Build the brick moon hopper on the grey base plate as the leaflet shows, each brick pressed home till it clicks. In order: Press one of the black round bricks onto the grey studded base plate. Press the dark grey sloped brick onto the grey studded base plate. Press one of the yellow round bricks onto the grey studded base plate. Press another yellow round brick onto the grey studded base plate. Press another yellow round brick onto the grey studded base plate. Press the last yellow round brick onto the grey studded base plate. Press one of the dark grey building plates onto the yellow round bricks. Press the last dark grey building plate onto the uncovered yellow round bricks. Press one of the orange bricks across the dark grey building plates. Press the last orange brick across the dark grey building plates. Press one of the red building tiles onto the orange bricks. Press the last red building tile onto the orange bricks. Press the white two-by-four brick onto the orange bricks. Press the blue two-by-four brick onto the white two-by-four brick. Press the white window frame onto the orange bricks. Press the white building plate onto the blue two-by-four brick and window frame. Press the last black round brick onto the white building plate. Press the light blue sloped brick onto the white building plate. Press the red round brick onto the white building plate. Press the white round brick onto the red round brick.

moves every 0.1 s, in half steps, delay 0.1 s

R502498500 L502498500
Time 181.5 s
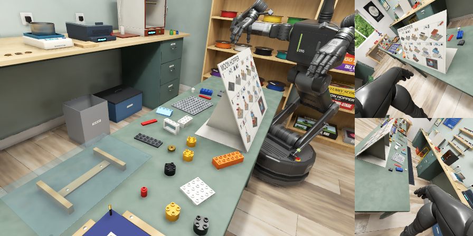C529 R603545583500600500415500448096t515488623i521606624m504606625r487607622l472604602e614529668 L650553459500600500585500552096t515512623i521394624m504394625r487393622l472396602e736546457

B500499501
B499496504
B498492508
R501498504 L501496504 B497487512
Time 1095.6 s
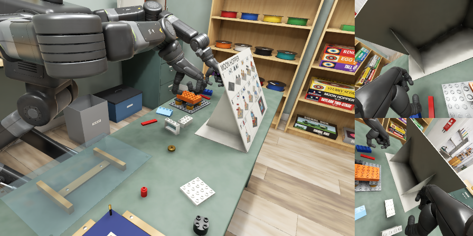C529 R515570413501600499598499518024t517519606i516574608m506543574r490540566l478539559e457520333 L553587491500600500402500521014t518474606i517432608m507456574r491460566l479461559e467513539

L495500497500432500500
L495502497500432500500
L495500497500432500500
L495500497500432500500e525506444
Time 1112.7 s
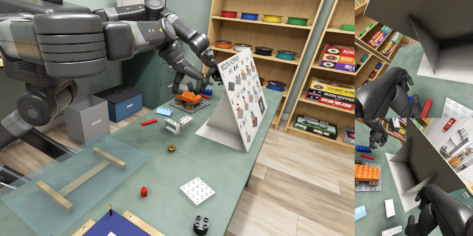C529 R515570413501600499598499518024t517519606i516574608m506543574r490540566l478539559e458520333 L553587491500600500405500469015t518474607i517432608m506456574r490460566l479461560e470512532

L495500497500436500500
L495502497502446500500
L495502497502460500500
L496508497500474500500
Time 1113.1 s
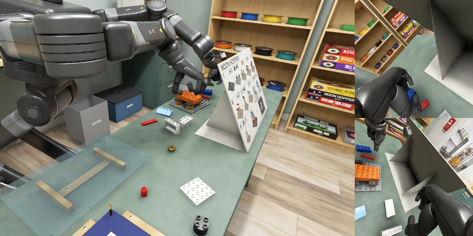C529 R515570413501600499598500518024t517519606i516574608m506543574r490540566l478539559e458520333 L553587491500600500425500433015t518474607i517432608m506456574r490460566l479461560e474513523

L496516499500488500500
L496522499
L496518499
L498510498
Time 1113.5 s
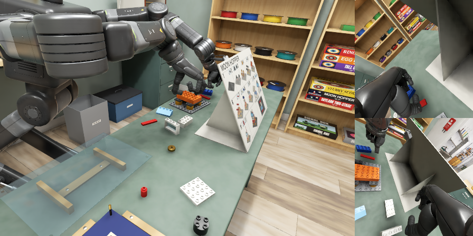C529 R515570413501600499598500518024t517519606i516574608m506543574r490540566l478539559e458520333 L553590491500600500431500427015t518474607i517432608m506456574r490460566l479461560e475515520

hold
hold
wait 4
L496494499t500495500i501505500e501502496
L496484499e498494498
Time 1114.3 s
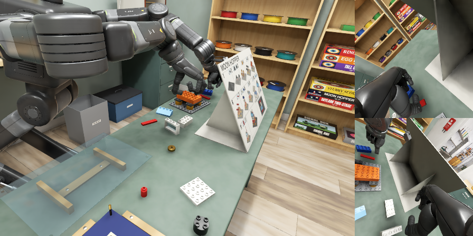C529 R515570413501600499598500518024t517519606i516574608m506543574r490540566l478539559e458520333 L553591491500600500431500428014t518474607i517432608m506456574r490460566l479461560e475516520

L494464499500508500500i501505500
L490452498500520500500t500498500i500505500
L487454502500536500500i500505500
L484468501500552500500t500498500i500505500
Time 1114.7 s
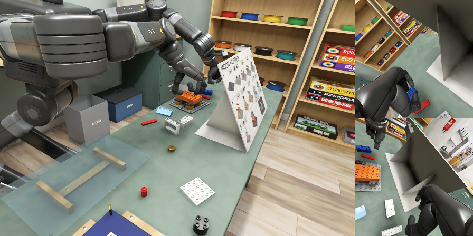C529 R515570413501600499598500518024t517519606i516574608m506543574r490540566l478539559e458520333 L552584491500600500425500434006t518469607i518439608m506457574r490460566l479461560e474512522

L481484502500562500500t500497500i501505500e474496560
L481496502500566500500t500496500i501505500e472502560
L479500504500568500500t500496500i501505500
L479502502500568500500i500505499
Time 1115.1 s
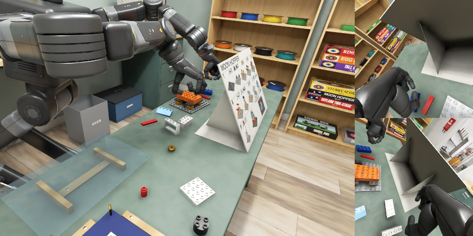C529 R515570413501600499598499518024t517519606i516574608m506543574r490540566l478539559e458520333 L549581492500600500404500471000t518465607i519445608m506457574r490460566l479461560e468508534

L479500502500568500500t500497499
L479500502500568500500t500497500
L479500502498566500500t500496500e478526538
L481504502498560500500t500496500e486530528
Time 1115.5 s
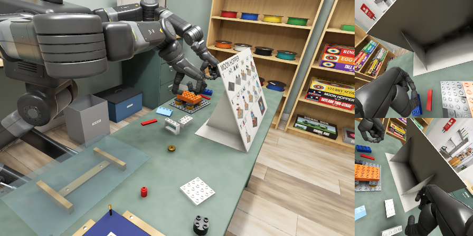C529 R515570413501600499598500518024t517519606i516574608m506543574r490540566l478539559e458520333 L546581493500600500402500518000t518462607i519449608m507457574r490460566l479461560e462511545

L485514501500548500500t500500499e495530515
L488528500500532500500t500498498i500503498m500500499r500500499l500500499
L490548498500518500500m500500497r500500497l501500498
L492560498t501496498i501504498l501500497
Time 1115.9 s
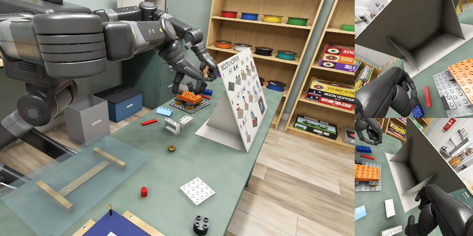C529 R515570413501600499598499518024t517519606i516574608m506543574r490540566l478539559e457520333 L543584493500600499411500546000t517461606i519449607m507457573r490460565l478461559e459515549

L494550499t500498499i500502499m500500497r500500497
L495530497m500500497r500499498l500499498
L496514497r500499498
Ll500499499
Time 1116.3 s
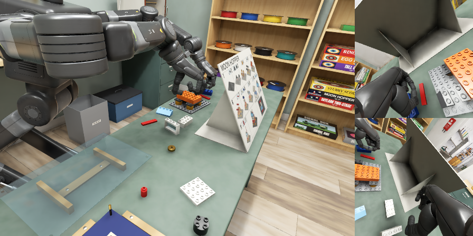C529 R515570413501600499598500518024t517519606i516574608m506543574r490540566l478539559e458520333 L543593494500600499412500548000t517461606i519449607m507456569r490459562l479461556e460520549

hold
Ll500500499
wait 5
L495514497
L496528497
L496540497
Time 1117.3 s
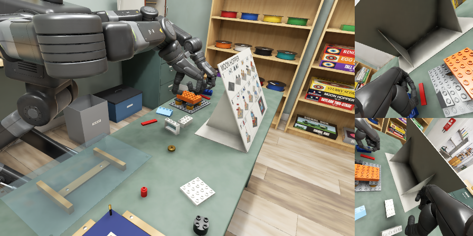C529 R515570413501600499598499518024t517519606i516574608m506543574r490540566l478539559e458520333 L543594494500600499412500548000t517461606i519449607m507456569r490459561l478460555e460521549

L496542497
L495538497t500499499i500501499
L493530495e511516488
L495522495e508514489
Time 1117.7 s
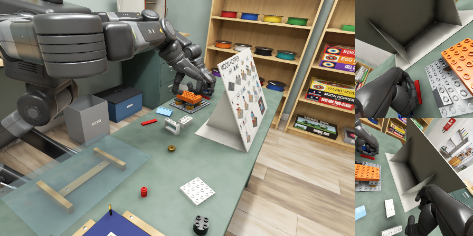C529 R515570413501600499598500518024t517519606i516574608m506543574r490540566l478539559e458520333 L543602494500600499412500548000t517461606i519449607m507456569r490459561l478460555e462525548

L496518497
L498512498
L503510496t501497499i501502500
L516510493t501496499m500499498r500499498l500499499
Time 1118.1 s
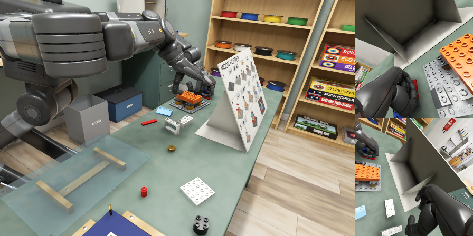C529 R515570413501600499598499518024t517519606i516574608m506543574r490540566l478539559e457520333 L544604493500600499412501548000t517461605i520450606m507456569r490459561l478460555e462525547

L529510489i500502500m500500497l500499498
L535510489i500502500m500500497r500499498
L533508488m500500498r500499498
L522508490l501500499
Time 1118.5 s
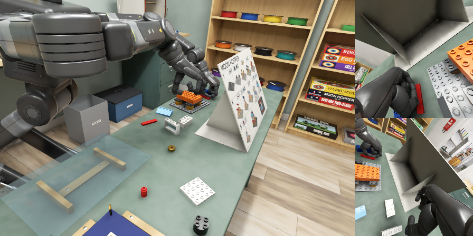C529 R515570413501600499598500518024t517519606i516574608m506543574r490540566l478539559e458520333 L549604492500600499412501548000t517461605i520450606m507456566r490458559l478459553e466527543

L512504492
L501498496i500503499
L496496497
L496488497t501496498
